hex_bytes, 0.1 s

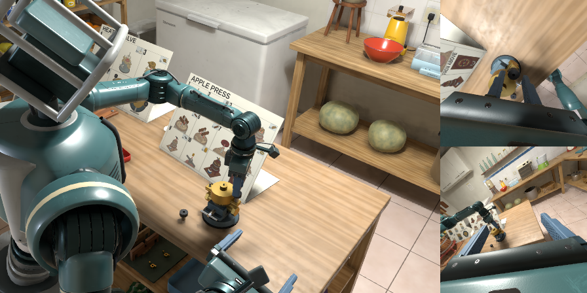R 119 592 544, 52 18 83, 78 28 -55, 110. L 113 807 1004, 0 100 0, -26 0 -96, 36. Base. Camera 949, 4 55 83, 100 -8 0

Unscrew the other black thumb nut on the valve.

8008008008008008000008007FE83C800800800AC3800800800
